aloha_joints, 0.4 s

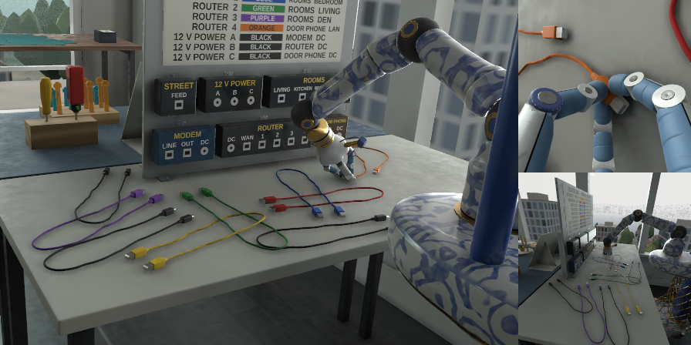R joints 8 67 34 81 95 -76 139, 623 -54 818, 15 -69 -71, -17 69 -71, 7, tips 0 -6 145, 13 5 146, -13 6 146. Torso joints 539. Base. Camera -645 831 1315, 85 -41 -32, -41 -91 7
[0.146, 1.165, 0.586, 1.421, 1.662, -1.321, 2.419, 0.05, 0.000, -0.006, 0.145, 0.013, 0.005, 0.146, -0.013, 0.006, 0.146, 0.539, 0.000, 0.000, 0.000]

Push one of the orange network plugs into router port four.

[0.147, 1.166, 0.586, 1.420, 1.662, -1.321, 2.417, 0.09, 0.000, -0.010, 0.145, 0.015, 0.007, 0.146, -0.016, 0.007, 0.146, 0.539, 0.000, 0.000, 0.000]
